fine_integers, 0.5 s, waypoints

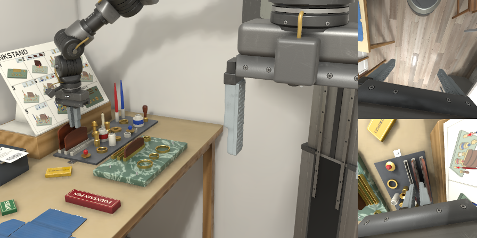R 426 -687 899, 0 0 -100, 53 -85 0, 12. L 569 395 1233, 0 -1 -100, -50 87 -1, 110. Base. Camera 858 634 1398, -51 -79 -34, -83 55 -1
42611,-68671,89879,30211,8609,-10,1184,56895,39499,123261,-8059,30359,-84,11000,0,0,0

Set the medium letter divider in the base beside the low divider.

42619,-68650,87482,30202,8601,-3,1184,56915,39507,123258,-8059,30360,-83,11000,24,0,1
